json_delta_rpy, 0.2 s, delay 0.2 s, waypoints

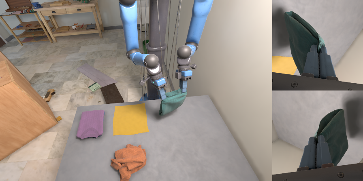R 457 -62 1058, 41 27 -87, -84 -26 -47, 6. L 418 71 1057, 49 0 -87, 84 25 48, 6. Base. Camera 926 -215 1643, -68 0 -73, 7 100 -6

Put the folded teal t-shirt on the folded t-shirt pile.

{"right": {"position": {"x": -10.8, "y": -11.3, "z": 30.0}, "rotation": {"roll": 0.4, "pitch": -1.0, "yaw": 0.5}, "grip": 0.06}, "left": {"position": {"x": -10.8, "y": -11.3, "z": 30.0}, "rotation": {"roll": 0.2, "pitch": -1.5, "yaw": 1.0}}, "base": {"forward": -0.4, "left": 0.0, "turn_left": 0.0}}
